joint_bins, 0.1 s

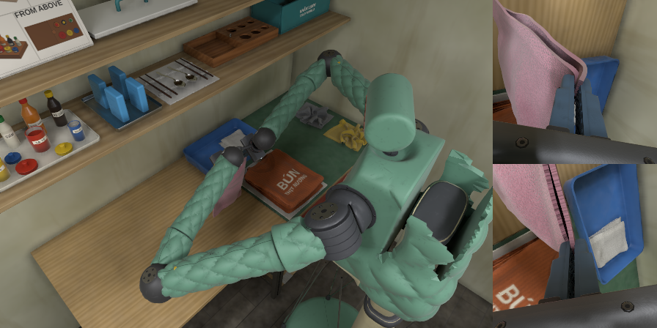R joints 92 36 -106 131 47 -89 20, 649 -62 340, 57 -10 -81, 80 -14 58, 3. L joints 57 44 -68 131 37 -89 -23, 677 98 339, 58 -10 -81, 80 -13 59, 4. Torso joints 872. Base. Camera -99 831 1440, 45 -55 -71, -77 -64 0

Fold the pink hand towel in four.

128 128 128 128 128 128 128 0 128 128 128 128 128 128 128 3 128 128 128 128
